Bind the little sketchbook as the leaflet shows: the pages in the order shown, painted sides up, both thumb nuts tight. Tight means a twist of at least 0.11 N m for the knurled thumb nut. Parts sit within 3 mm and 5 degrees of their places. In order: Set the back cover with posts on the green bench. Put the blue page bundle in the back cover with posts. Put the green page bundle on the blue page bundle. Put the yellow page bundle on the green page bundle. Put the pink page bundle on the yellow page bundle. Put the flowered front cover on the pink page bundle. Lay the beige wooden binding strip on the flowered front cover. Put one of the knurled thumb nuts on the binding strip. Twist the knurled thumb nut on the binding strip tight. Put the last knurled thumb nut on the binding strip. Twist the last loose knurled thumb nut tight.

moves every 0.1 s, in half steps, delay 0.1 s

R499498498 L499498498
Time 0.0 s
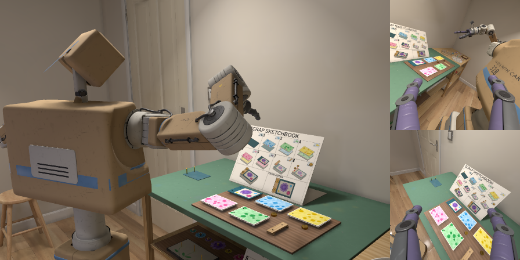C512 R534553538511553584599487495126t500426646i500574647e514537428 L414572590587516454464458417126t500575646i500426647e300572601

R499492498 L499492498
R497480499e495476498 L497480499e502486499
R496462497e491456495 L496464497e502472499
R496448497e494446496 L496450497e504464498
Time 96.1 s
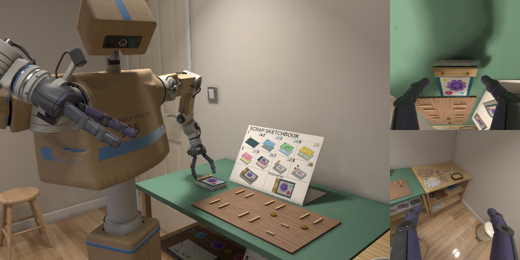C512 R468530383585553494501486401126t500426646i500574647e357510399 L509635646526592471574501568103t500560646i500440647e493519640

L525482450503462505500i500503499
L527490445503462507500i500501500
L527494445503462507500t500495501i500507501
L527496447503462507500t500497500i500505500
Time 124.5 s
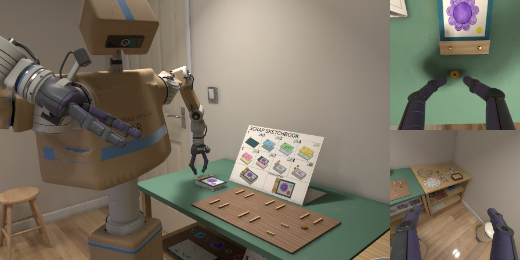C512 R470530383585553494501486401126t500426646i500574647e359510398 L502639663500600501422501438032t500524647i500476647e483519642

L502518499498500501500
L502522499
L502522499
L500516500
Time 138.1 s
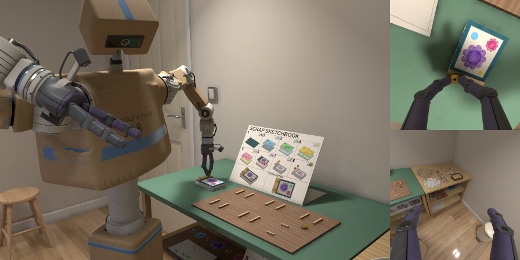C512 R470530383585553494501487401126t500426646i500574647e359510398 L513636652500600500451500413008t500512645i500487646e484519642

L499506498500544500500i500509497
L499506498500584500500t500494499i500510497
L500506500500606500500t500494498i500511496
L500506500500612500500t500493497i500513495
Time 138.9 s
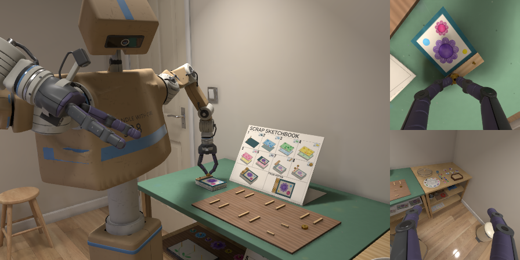C512 R470530382585553494501487401126t500426646i500574647e359510398 L513636652500600500401500513006t500510645i500488646e488517641

L502506499500612500500t500489495i500519492e508504498
L502506499501610502500
L502508499500610500500t500487494i500521490
L502508499498610501500
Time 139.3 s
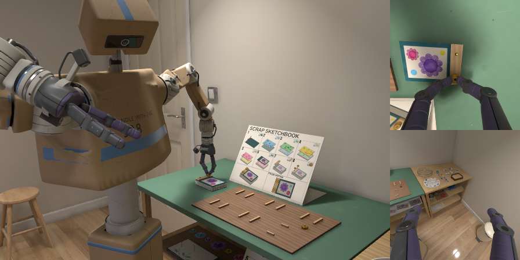C512 R470530382585553494501487401126t500426646i500574647e359510398 L513636652500600500448500585006t500510645i500488646e490516640

L502508499498612501500t500485493i500523489
L502508499500612500500t500484493i500524488
L502508499500612500500t500483492i500525487
L502508499500614500500t500483491i500526486
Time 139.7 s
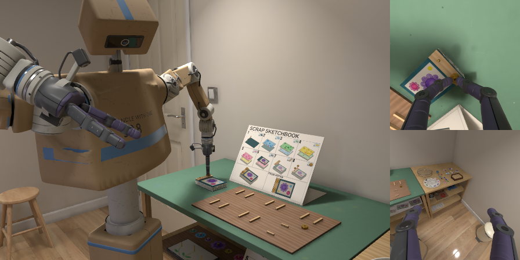C512 R470530382585553494501487401126t500426646i500574647e359510398 L513636652500600500515500599005t500510645i500488646e491515640

L502508499500612500500t500482491i500527486
L504508498498610501500t500481490i500528484
L504508498498614501500
L503508496497614499500e506508499
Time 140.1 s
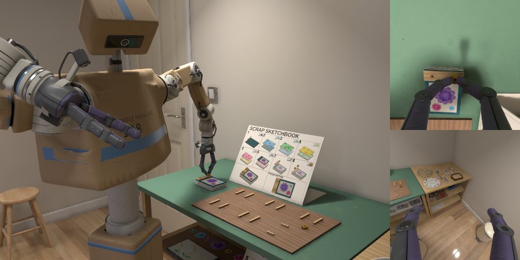C512 R470530382585553494501487401126t500426646i500574647e359510398 L513636652499600500581500558005t500510645i500488646e494515639

L501508497499612498500e500504500
L501508497500610500500
L501508497500612500500
L501508497498612501500
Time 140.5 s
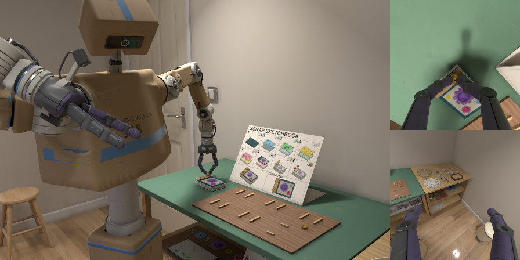C512 R470530382585553494501487401126t500426646i500574647e359510398 L513636652500600501596500474005t500510645i500488646e495514638

L501508497498614501500
L500508496498612501500
L500508496498612501500
L498508496498612501500
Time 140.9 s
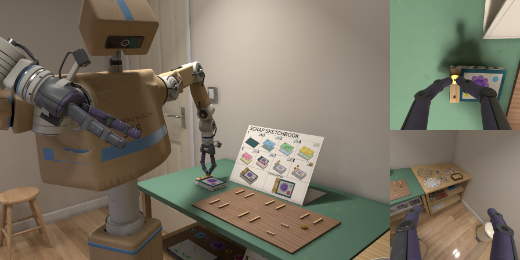C512 R470530382585553494501487401126t500426646i500574647e359510398 L513636652500600500548500412005t500510645i500488646e497514638

L499508498498612501500
L499506498500606500500i500529484
L499500498500568500500t500488494i500521490
L499492498498518501500t500501499i500505497
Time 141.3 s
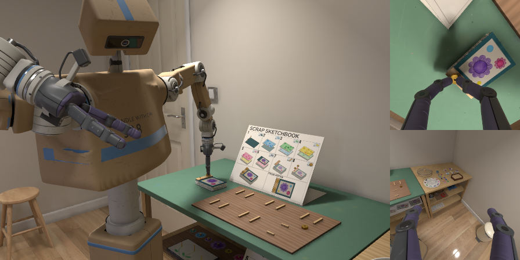C512 R470530382585553494501487401126t500426646i500574647e359510398 L513636652500600501482501402005t500510645i500488646e499513637

L499490498498462501500t500510501i500493500
L499492498500416500500t500511501i500491501
L497496499502392499500t500510501i500490502
L497498499502388499500t500504500i500495501e484504508
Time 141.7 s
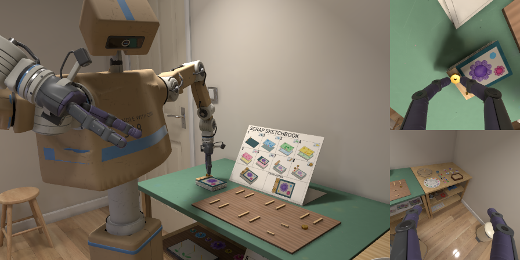C512 R470530383585553494501486401126t500426646i500574647e359510398 L513636652500600500520500402020t500519646i500482646e498512637

L499498498500390500500
L500498500500392500500t500499500
L498498501500390500500
L500498500500388500500
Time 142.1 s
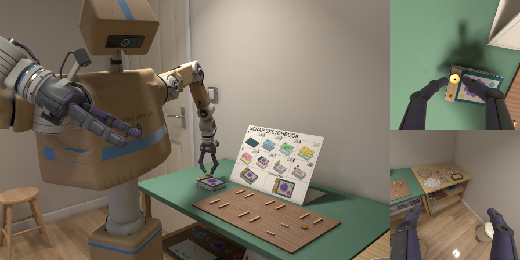C512 R470530383585553494501486401126t500426646i500574647e359510398 L513636652500600500584500445025t500521646i500479647e495513638

L499496498500388500500
L499498498502388499500
L498498501502392499500
L498498501500390500500
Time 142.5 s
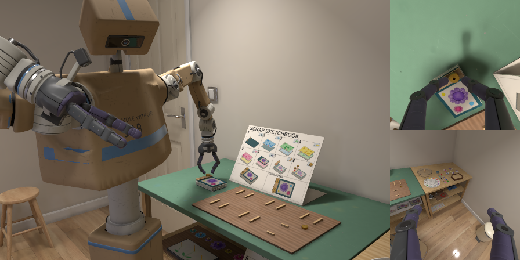C512 R470530383585553494501486401126t500426646i500574647e359510398 L513636652500600500595500532025t500521646i500479647e493514639

L500496500500392500500
L499498498500390500500
L499498498500390500500e485504505
L497498499500390500500
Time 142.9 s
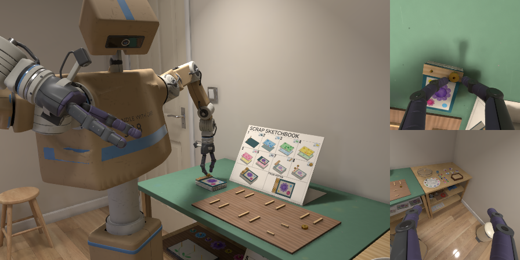C512 R470530383585553494501486401126t500426646i500574647e359510398 L513636652500600500552500585025t500521646i500479647e492514639

L500498500500392500500
L499498498500390500500
L499498498500390500500
L497496499500388500500
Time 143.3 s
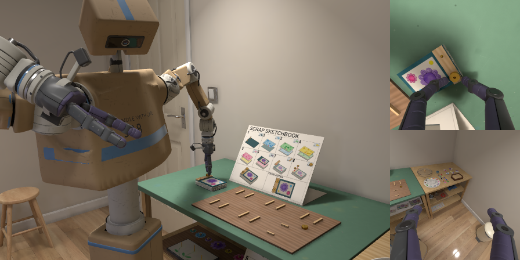C512 R470530383585553494501486401126t500426646i500574647e359510398 L513636652500600500476500597025t500521646i500479647e490515640

L500496500500390500500
L500498500500392500500
L500498500500392500500e487508504
L499498498500392500500
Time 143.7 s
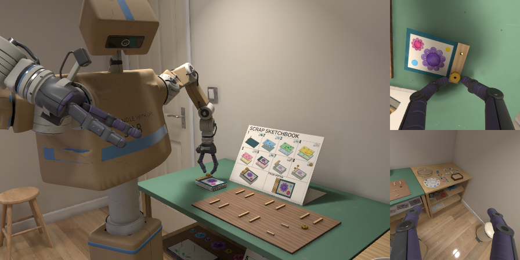C512 R470530383585553494501486401126t500426646i500574647e359510398 L513636652500600500409500542025t500521646i500479647e487516641

L499498498500390500500
L498498501500392500500
L498496501500392500500
L497496499500390500500
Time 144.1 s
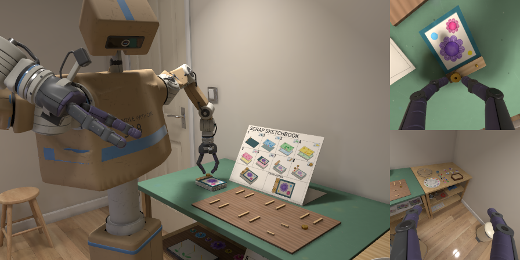C512 R470530383585553494501486401126t500426646i500574647e359510398 L513636652500600500406500465025t500521646i500479647e485518642

L499498498500390500500
L499498498500398500500e487514504
L502498499502432499500
hold
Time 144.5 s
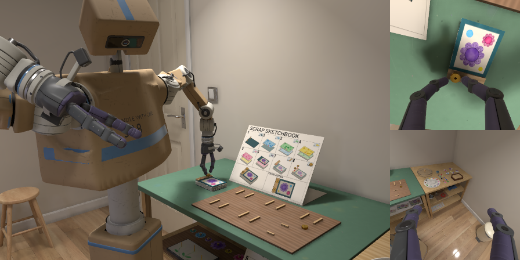C512 R470530383585553494501487401126t500426646i500574647e359510398 L513636652500600500447500415025t500521646i500479647e483519642

L497498499500496500500
hold
hold
L499500498t500496500i500505500
L498504496
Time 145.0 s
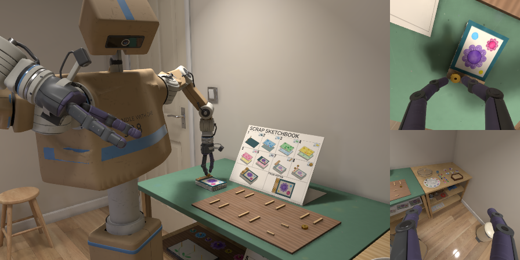C512 R470530383585553494501486401126t500426646i500574647e359510398 L513636652500600500451500413025t500521646i500480647e483520642

Lt500496500i500505500
Lt500496500i500505500
Lt500496500i500505500
L500500500t500496500i500501500
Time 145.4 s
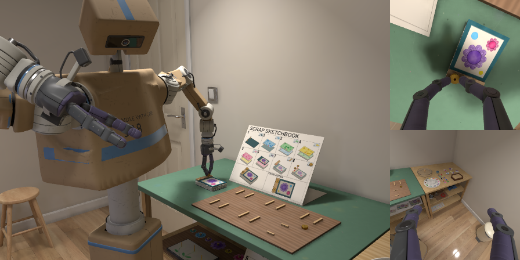C512 R470530383585553494501486401126t500426646i500574647e359510398 L513636651500600500451500413014t500515646i500485647e483520642

L499502498t500496500
L499506498500508500500t500495500
L500506500500544500500t500495500
L500504500500584500500t500495500
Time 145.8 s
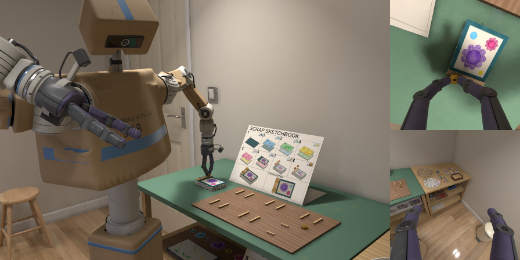C512 R470530382585553494501487401126t500426646i500574647e359510398 L513637651500600500446500416011t500511646i500484647e483520642

L501504502500606500500t500495500
L503506501500612500500t500494500
L504506503500610500500t500494497i500510496
L504506503500612500500
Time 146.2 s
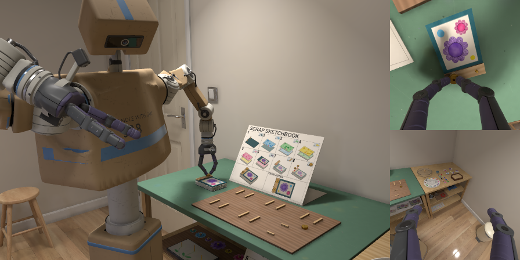C512 R470530382585553494501487401126t500426646i500574647e359510398 L512636651500600500401500483006t500508646i500485647e486518642

L503508501500614500500t500494497i500511496
L503506501500612500500t500493497i500511497
L503506501499612498500t500491497i500512497
L503506501499612498500t500490496i500513496e508504498
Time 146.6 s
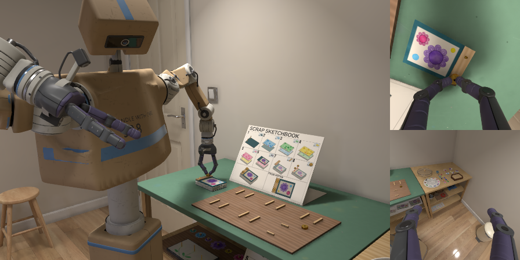C512 R470530382585553494501487401126t500426646i500574647e359510398 L512637651500600500414499550005t500509646i500487646e488517641

L503506501500612500500i500514495
L504508500500612500500t500488495i500515494
L504508498500612500500i500516493
L504508498500612500500t500487494i500517493
